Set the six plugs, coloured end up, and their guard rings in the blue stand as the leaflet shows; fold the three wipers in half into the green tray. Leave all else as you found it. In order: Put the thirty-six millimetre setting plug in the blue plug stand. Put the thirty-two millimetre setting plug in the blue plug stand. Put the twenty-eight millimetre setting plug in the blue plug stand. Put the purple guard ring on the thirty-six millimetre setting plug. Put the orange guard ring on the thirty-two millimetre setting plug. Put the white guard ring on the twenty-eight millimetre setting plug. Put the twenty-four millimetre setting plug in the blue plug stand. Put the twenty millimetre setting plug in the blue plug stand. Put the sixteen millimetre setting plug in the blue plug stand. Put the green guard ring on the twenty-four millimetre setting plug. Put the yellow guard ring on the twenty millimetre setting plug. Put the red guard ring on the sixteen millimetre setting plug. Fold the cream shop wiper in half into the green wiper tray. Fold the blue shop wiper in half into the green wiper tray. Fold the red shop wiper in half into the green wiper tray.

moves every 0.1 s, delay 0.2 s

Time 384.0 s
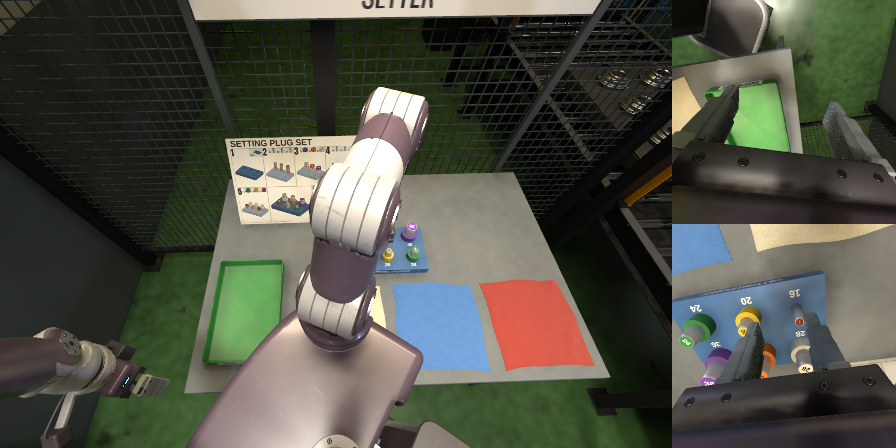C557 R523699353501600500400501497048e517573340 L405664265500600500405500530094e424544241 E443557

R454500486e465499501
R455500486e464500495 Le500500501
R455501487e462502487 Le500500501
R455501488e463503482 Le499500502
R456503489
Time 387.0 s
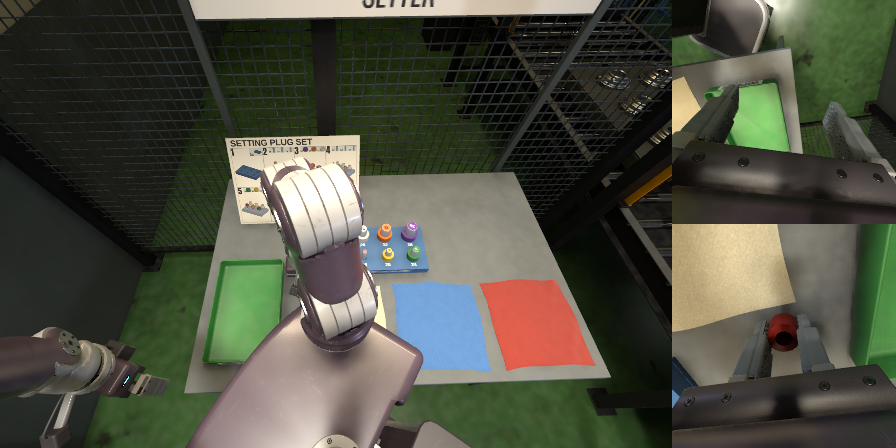C557 R477725341500600500400500498030e481598332 L405664266500600500405500530094e424544241 E443557

hold
R500488499
R501476499
R501464499
R501456499
R502453499
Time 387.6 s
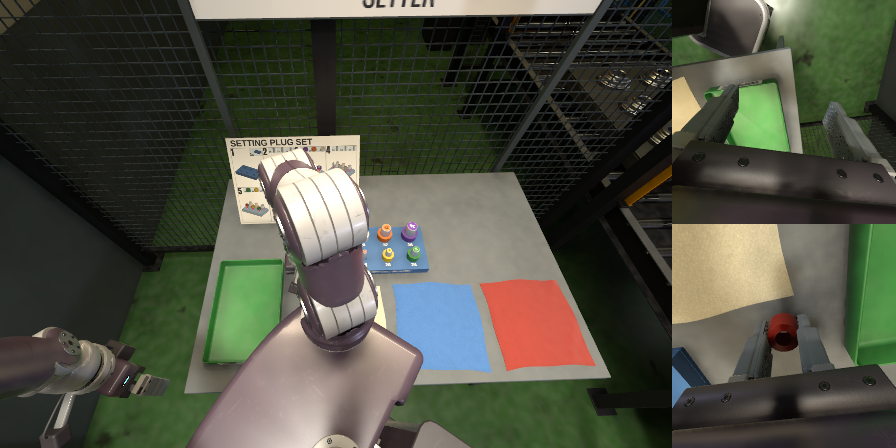C557 R477716341499600501400499498030e482589331 L405664266500600500405500530094e425544241 E443557

R505456499
R512464502
R520473506e514473510 Le500499500
R530483509e522482513
R539491512 Le501500499
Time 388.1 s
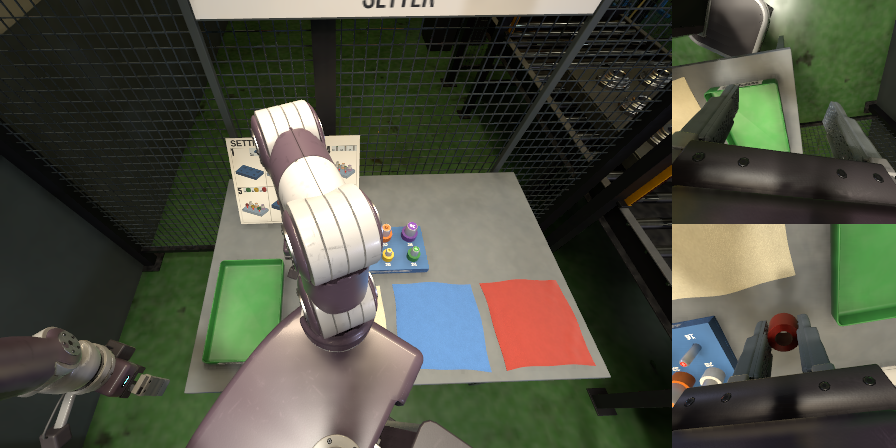C557 R482695343499600500400499498030e486568331 L405664266500600500405500530094e425544242 E443557

R544496514
R546500514
R548501514e534500522 Le500499499
R548501513500500498500e535501519
R548501514
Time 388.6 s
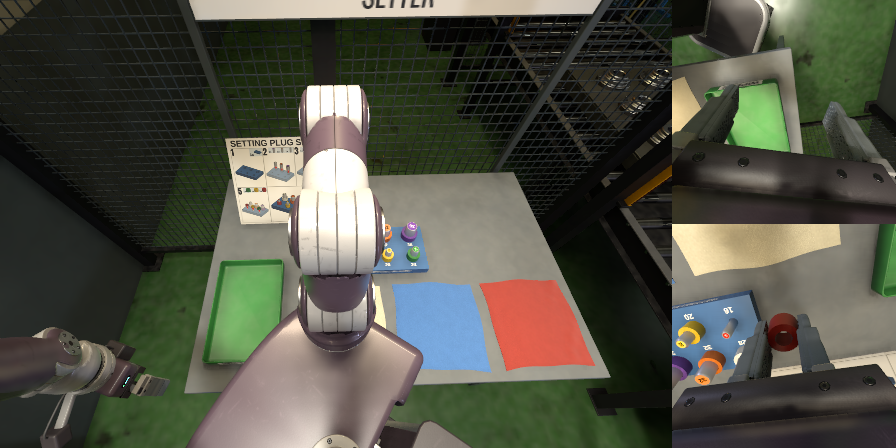C557 R504692351498600500400498498030e503567336 L405664266500600500405500530094e424544241 E443557

R546501513
R533504510
R519506505
R508505501
hold
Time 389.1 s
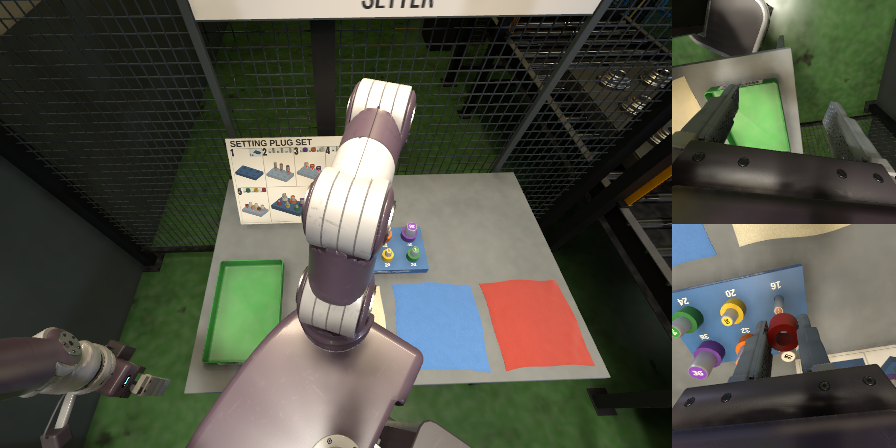C557 R522695357499600500400499498030e516569340 L405664265500600500405500530094e424544241 E443557

hold
hold
hold
R500501499
R499503499
R499504499
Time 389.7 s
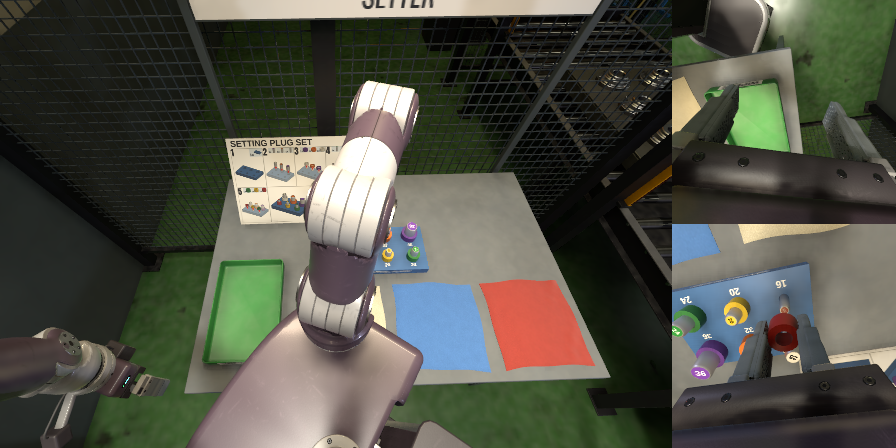C557 R523695357500600500400500498030e517570340 L405664266500600500405500530094e424544241 E443557

R499505499
R499505498
R500505498
R500504499501499500500
R500504500
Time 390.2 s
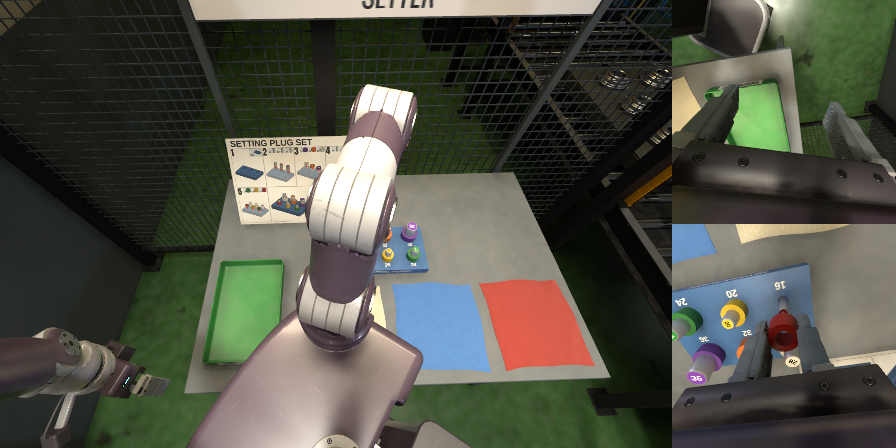C557 R523698357500600500400500498030e517573342 L405664265500600500405500530094e424544241 E443557

R500504499
R500504499
R500504499
R500505499
R500505499
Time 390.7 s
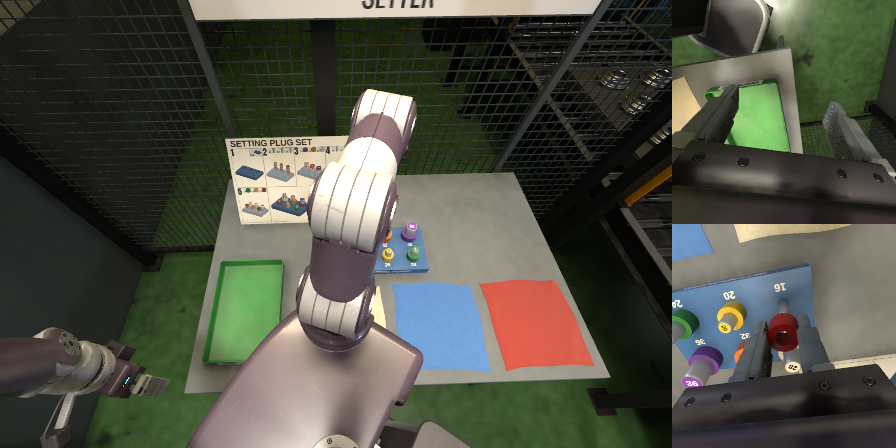C557 R523701357500600500400500497030e518575343 L405664266500600500405500530094e424544241 E443557

R500504499
R500504499
R500505499
R500505499
R500504499
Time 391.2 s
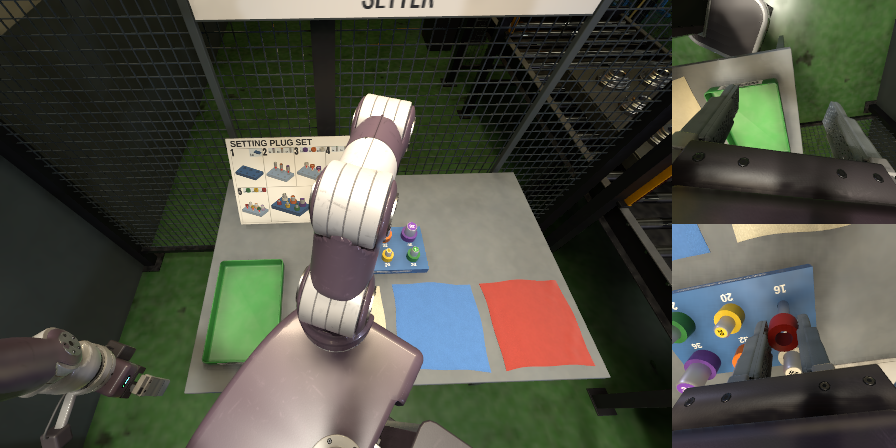C557 R523704357500600500400500497030e518578344 L405664265500600500405500530094e424544241 E443557

R500504499e499505498 Le500500501
R500504499e499506498
R500504499e500506500
R500504498e500506501
R500504499e500505501 Le501501500
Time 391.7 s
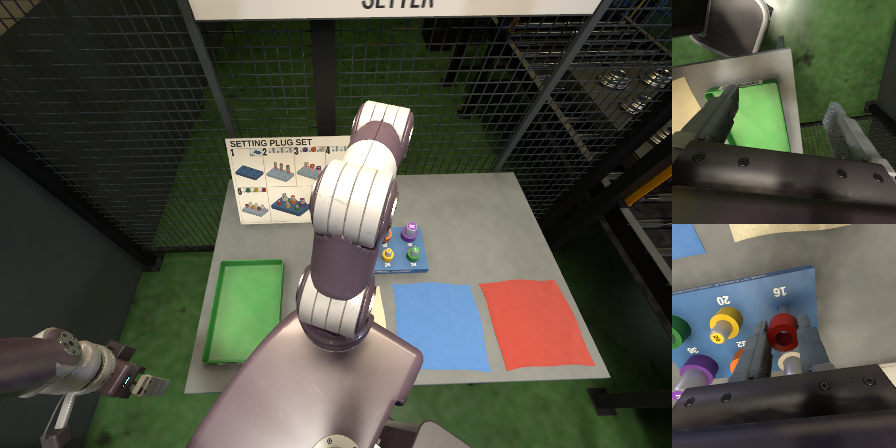C557 R523707357500600500400500497030e518581344 L405664265500600500405500530094e425544241 E443557

R500505499e500506502 Le500500501
R500505499e499506501 Le500500502
R500505499e499506499 Le500500502
R500504499e499506498 Le500500502
R500504498e499506498 Le500500502
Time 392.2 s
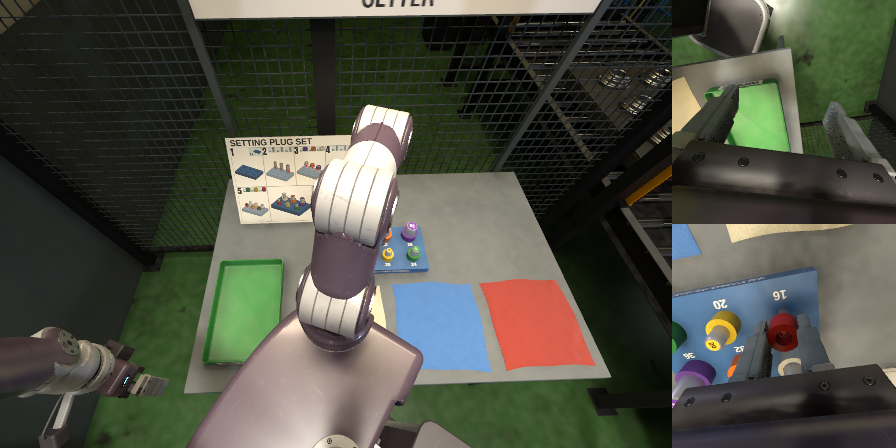C557 R523710357500600500400500497030e518584344 L405663266500600500405500530094e424543241 E443557

R500504499e500505501
R500504499e500505502
R500504499e499505501 Le501501500
R500504499e499505501
R500504499e499506500 Le500500501
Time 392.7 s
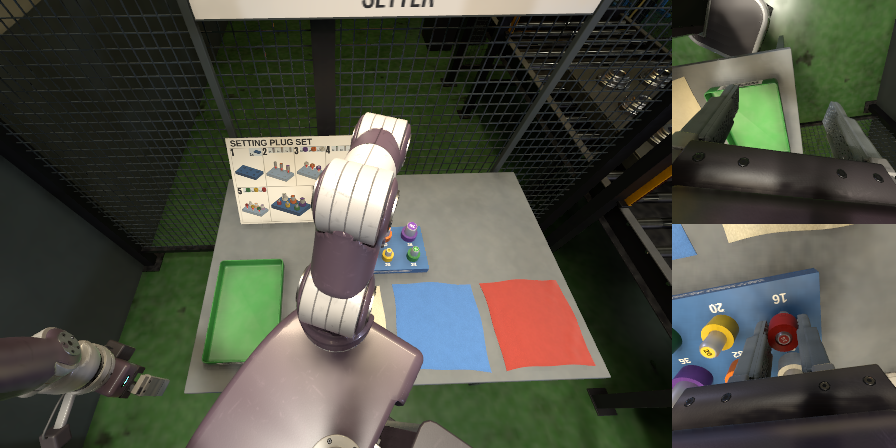C557 R523713357500600500400500497030e518586344 L405663265500600500405500530094e424543241 E443557

R500505499e499506499 Le500500502
R500505499e499506498 Le500500502
R500504499e499506498 Le500500502
R500504499e500505500
R500504499e499505501 Le500500501
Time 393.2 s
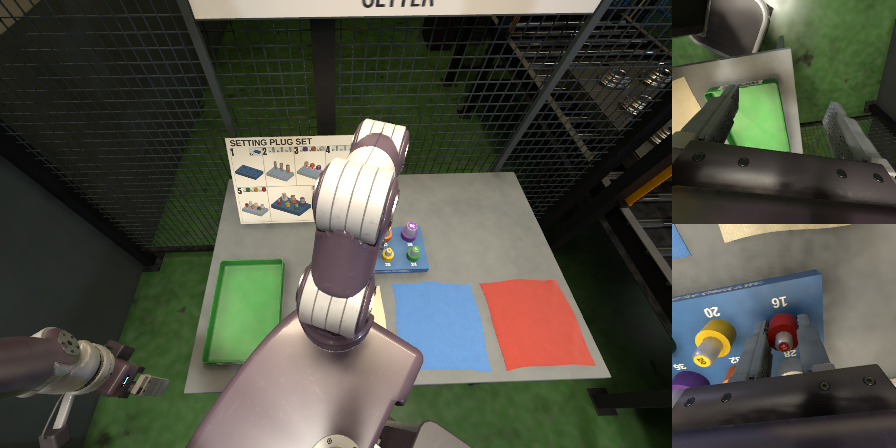C557 R523716357500600500400500497030e518590344 L405663265500600500405500530094e424543241 E443557

R500505499e500506502
R500504499e501505502
R500499499
hold
hold
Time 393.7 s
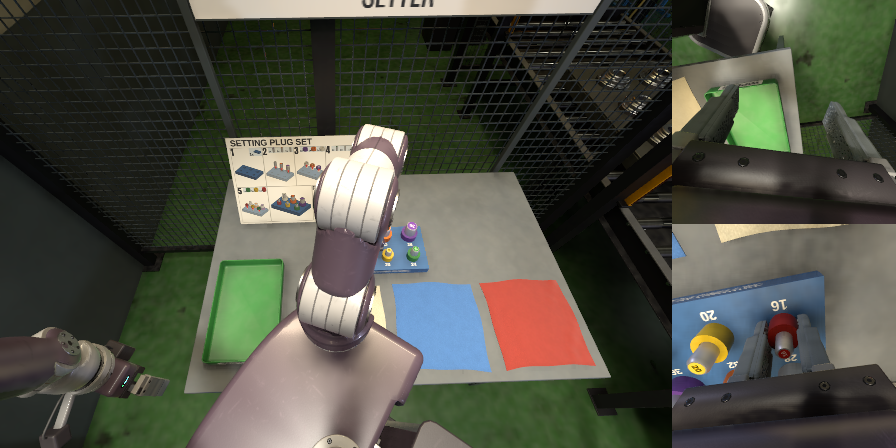C557 R523717358500600500400500497030e518591345 L405663266500600500405500530094e424543242 E443557

hold
hold
hold
R500499499500500500521
hold
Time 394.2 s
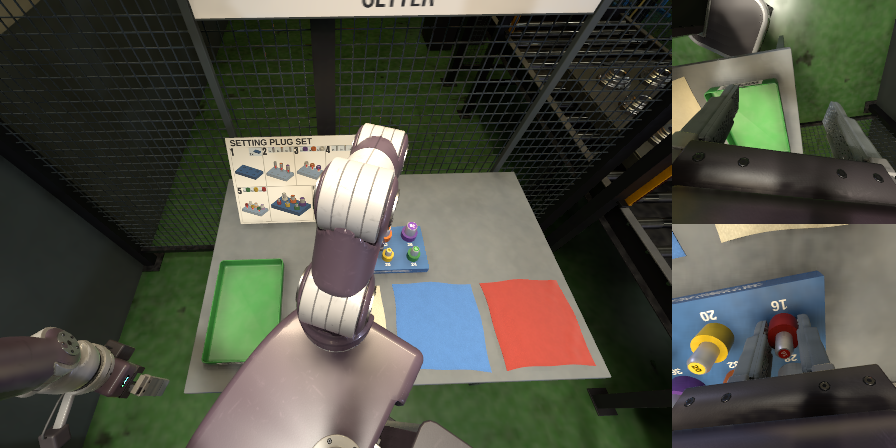C557 R523717357500600501400500497030e518591344 L405663266500600500405500530094e424543241 E443557

hold
R499499499
hold
hold
hold
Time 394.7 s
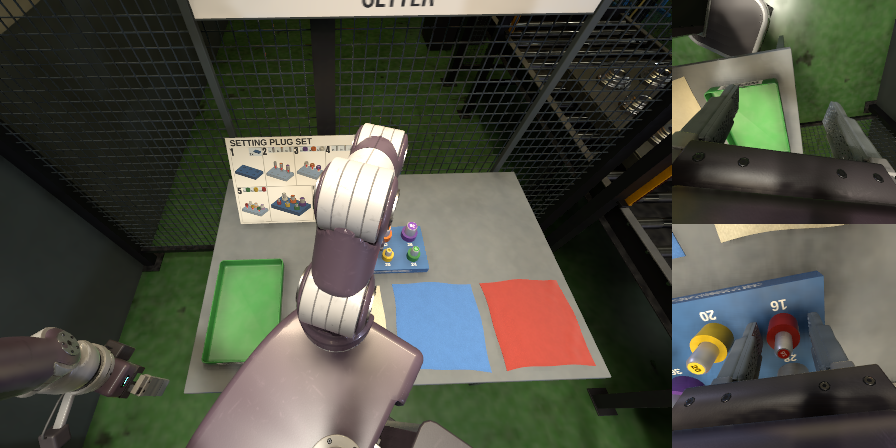C557 R523717357500600500400500497051e518591344 L405663265500600500405500530094e424543241 E443557

hold
R501489499
R500478498
R500468498
R500461498
R500458498
R500459499
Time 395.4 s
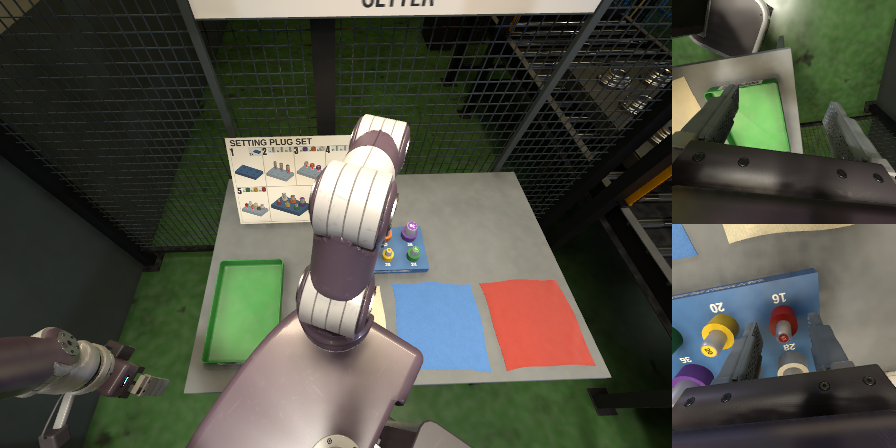C557 R523707357500600501400500497051e517579340 L405663265500600500405500530094e424543241 E443557

R500467499
R500477499
R500488499
R500496498499500500500
R500499499
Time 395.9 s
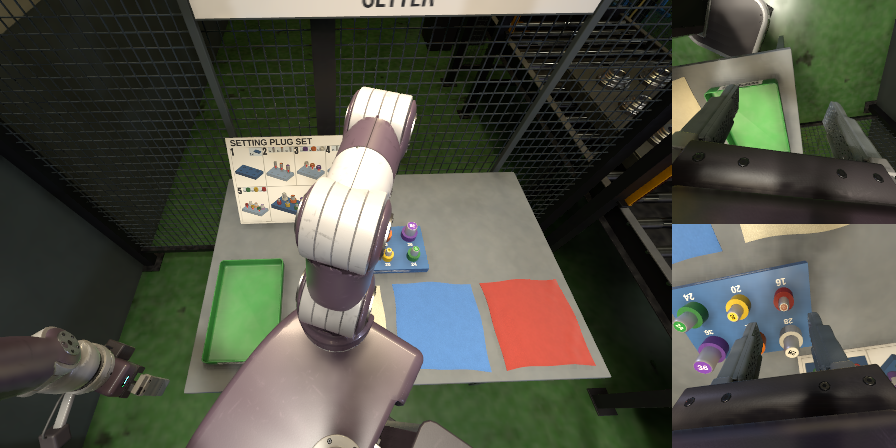C557 R523690357500600501400500497051e515567334 L405663266500600500405500530094e424543241 E443557

hold
hold
B498500495
B496500486
B493500476
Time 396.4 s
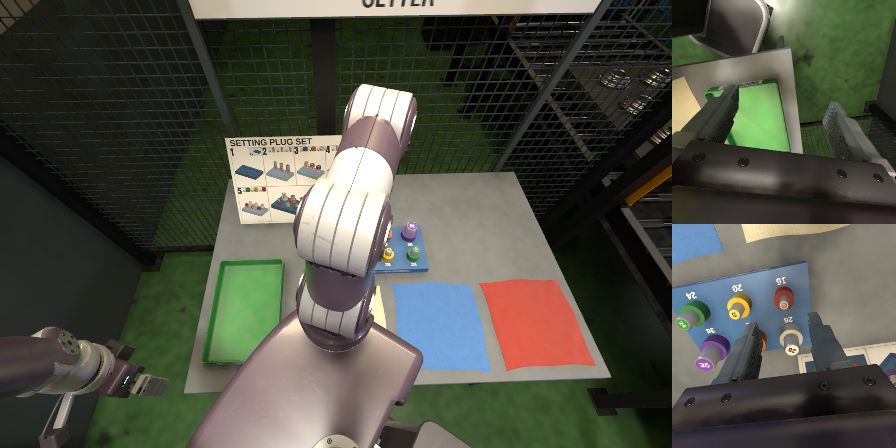C557 R523690357500600500400500497051e515567333 L405663266500600500405500530094e425543241 E443557

B490500467
B487499458
B485499450
B482500442
B480500435
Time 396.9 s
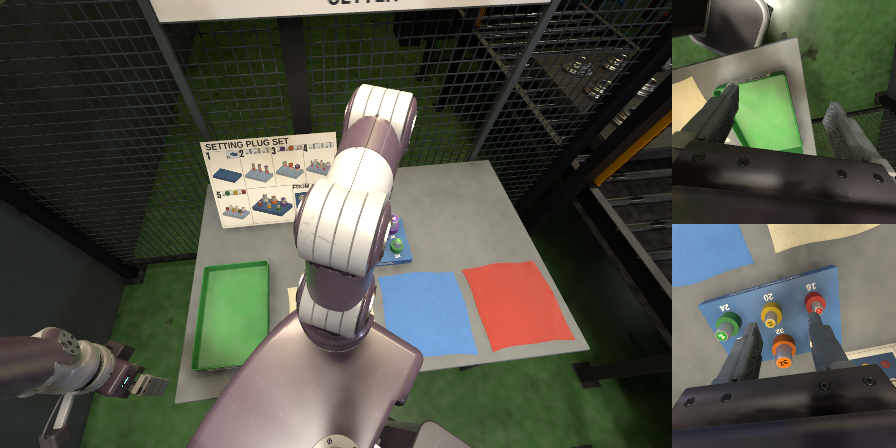C557 R523690357500600500400500497051e518567332 L405663266500600500405500530094e426543242 E443557

B478500430
B477501425
B476501422
B476500419
B475500418
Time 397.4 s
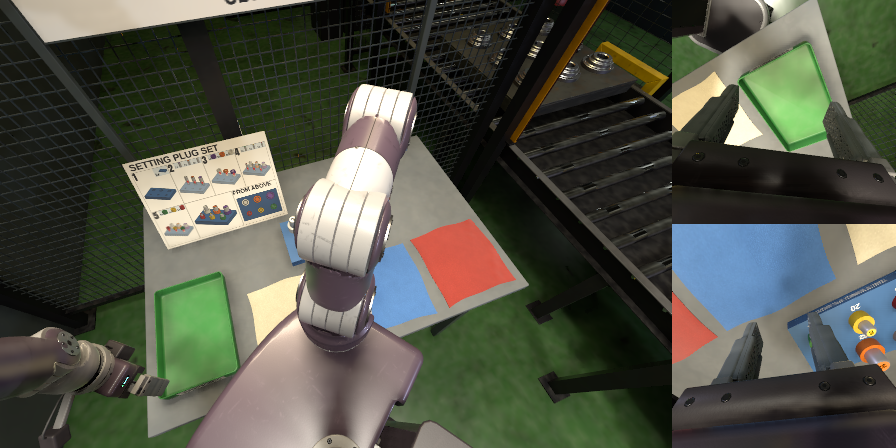C557 R523690357500600500400500497051e519567332 L405663265500600500405500530094e425543242 E443557

B475500419
B476501420
B477501423
B478500428
B479500433
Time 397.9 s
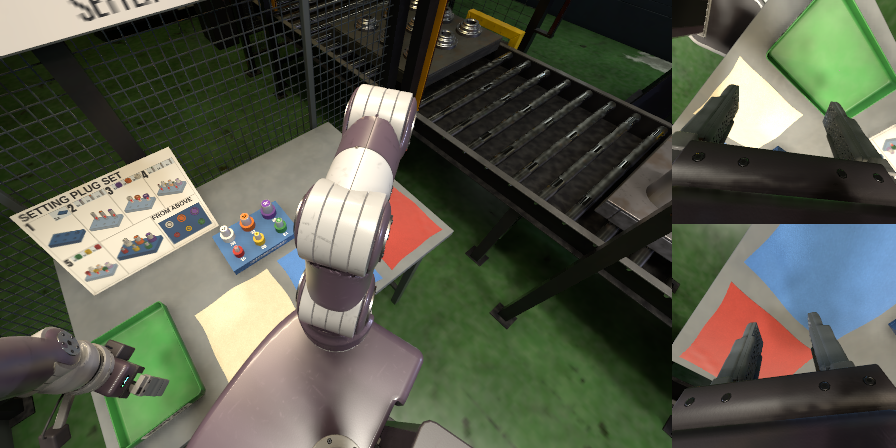C557 R523690357500600500400500497051e518567332 L405663265500600500405500530094e425543242 E443557

B481500438
B483500445
B486500453
B488500461
B491499471
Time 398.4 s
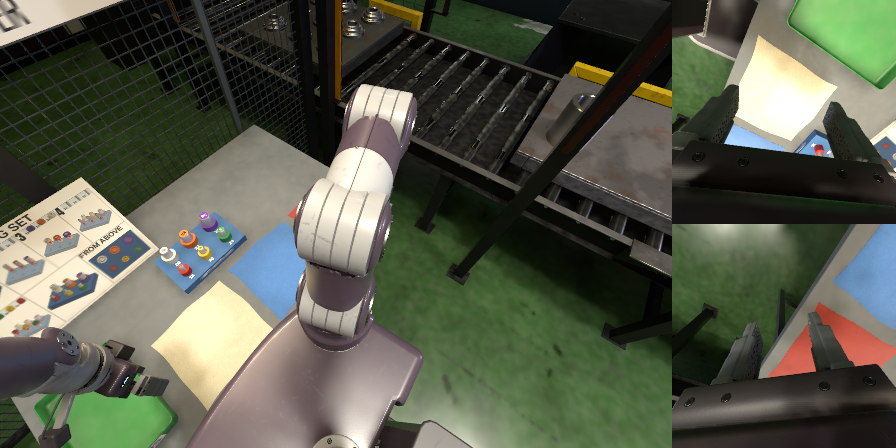C557 R523690357500600500400500497051e516567333 L405663265500600500405500530094e424543242 E443557

B494499481
B497500491
hold
hold
hold
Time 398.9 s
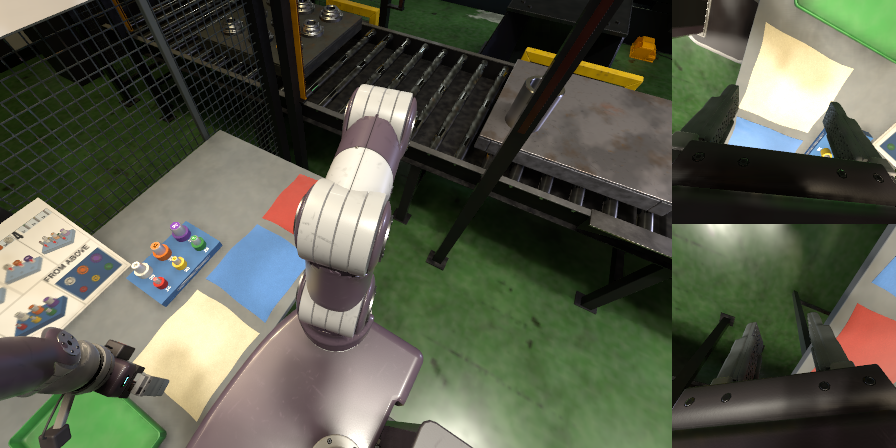C557 R523690357500600500400500497051e514567333 L405663265500600500405500530094e424543241 E443557

hold
hold
hold
hold
hold
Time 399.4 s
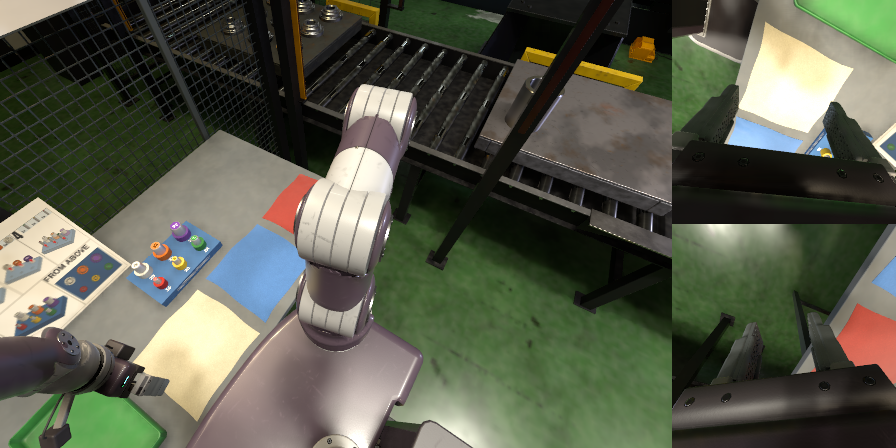C557 R523690357500600500400500497051e515567334 L405663266500600500405500530094e424543241 E443557

E511501
E535503
E568507
E600510
E625513
E638514
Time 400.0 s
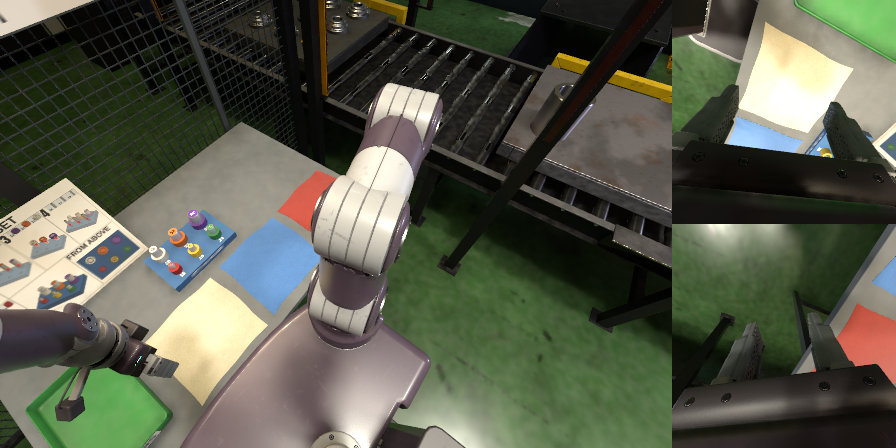C558 R544690352500600500401500514051e532567330 L412663282500600500411500546094e427543254 E453558

E636513
E620512
E591509
E555506
hold
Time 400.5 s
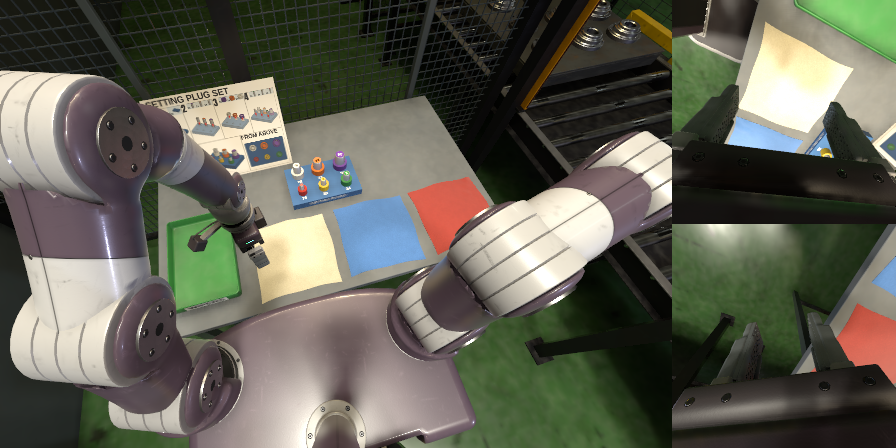C562 R609689298500600500433500574051e585566289 L462662328500600500461500592094e456542297 E492562

hold
hold
hold
hold
hold
R494499504500496500500 L499502500500500500460
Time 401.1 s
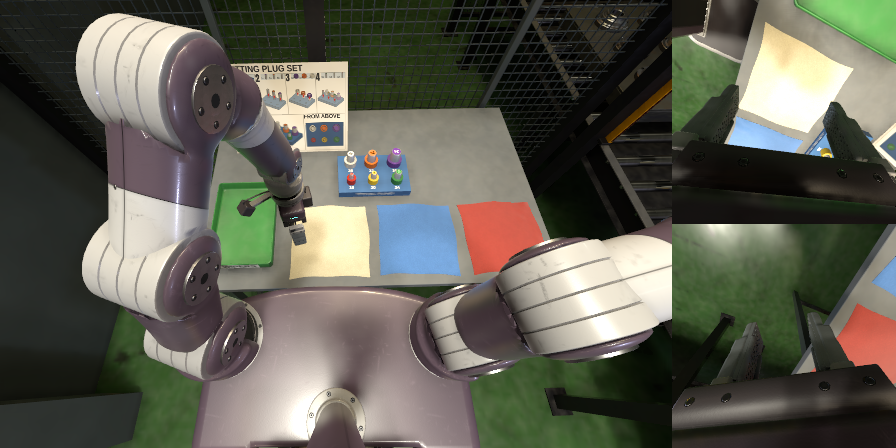C563 R616689282500600500444500583051e592565277 L475662332500600500473500596094e465542303 E500563

R489500508500492500500 L498504501500501500460
R485501513500488500500 L498507502500501500460
R481501516500485500500 L498509503500501500489
R479501517500484500500 L498510503500502500500
R480500518501484500500 L498509502
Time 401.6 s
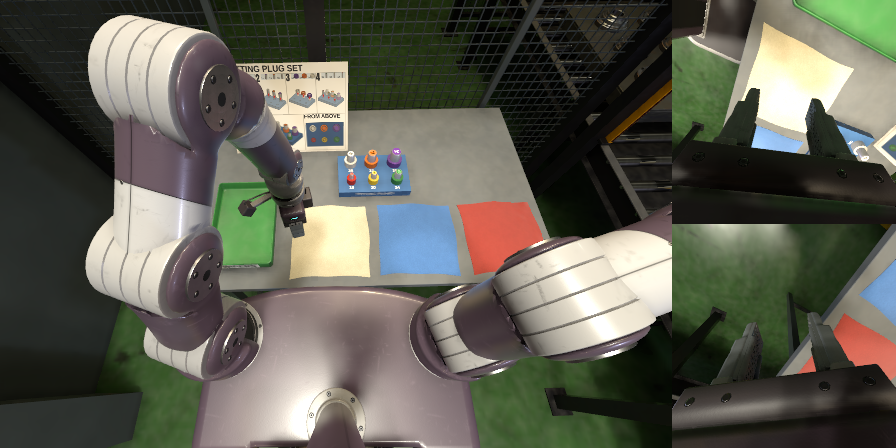C563 R610689288500600500431500572051e589565281 L475665333500600500475500597050e466544306 E500563

R479501517501484500500 L498509502500502499500
R479501517500484500500 L498509503
R479501517500484500500 L498509502501501500500
R479501518501484500500 L499509502501502500500
R480501518501483500500 L499509502500502500500
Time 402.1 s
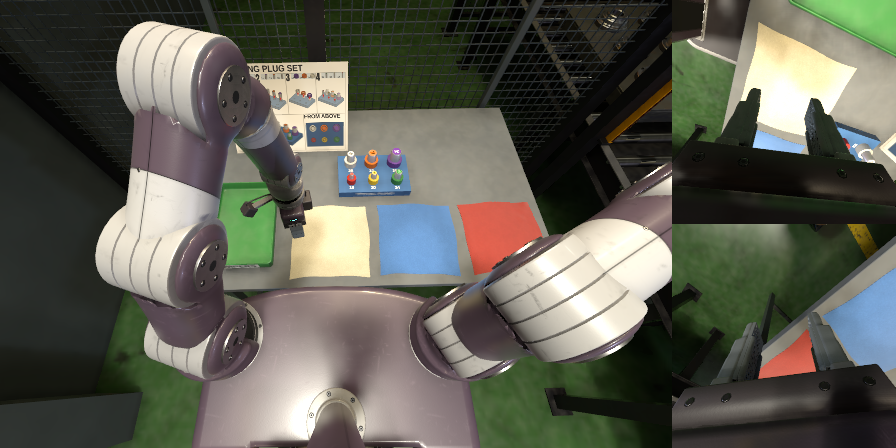C563 R600690297500600499413501548051e584565288 L475670335500600500478500598050e467548311 E500563

R479501517500483501500 L498509503
R479500517500484501500 L498509503500501500500
R479500518500484500500 L498509502500502500500
R479501518501484500500 L499509502501502500500
R479501517501484500500 L498509502
